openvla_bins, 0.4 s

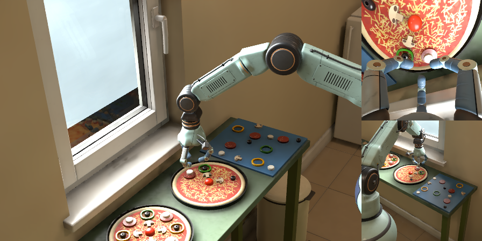R 42 145 1821, 5 86 51, -100 4 2, 37, tips 0 -27 132, 24 12 132, -23 13 133. Base. Camera 1097, -5 -87 -50

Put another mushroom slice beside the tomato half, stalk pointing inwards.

179 102 179 126 101 114 73 128 128 128 128 128 128 128 128 128 128 128 128
